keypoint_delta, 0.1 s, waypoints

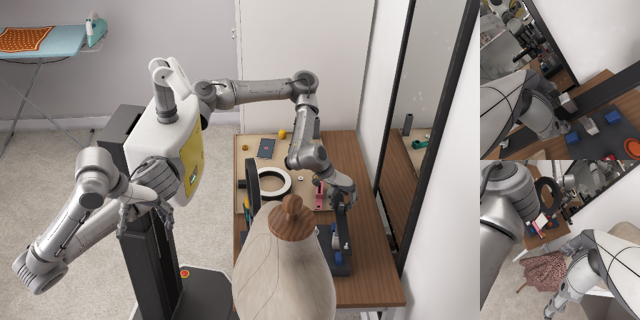R -281 945 844, -8 97 -21, 88 17 45, 104, tips 9 -10 133, 25 112 135, 7 113 135, -11 113 131. L 308 1281 1216, -2 100 -8, -100 -2 3, 29, tips 15 -26 134, 25 -72 136, 7 -72 135, -11 -47 60. Base. Camera 1515, -2 65 76, 100 4 0

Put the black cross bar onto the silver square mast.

R501500500498500500498500499t500500500i500500500m500500500r500500500 L500537502515500497486499498t505455481i497526490m499520491r500501500 B500500500
